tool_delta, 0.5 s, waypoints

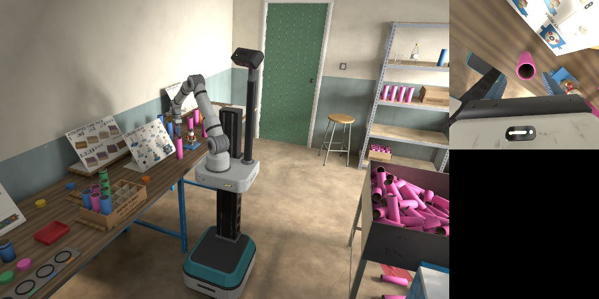R -347 833 2023, 0 100 0, -36 0 93, 76. Base. Camera 1057, 1 43 90, 100 -1 0

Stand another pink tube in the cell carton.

R497504508499500500500 B500500500
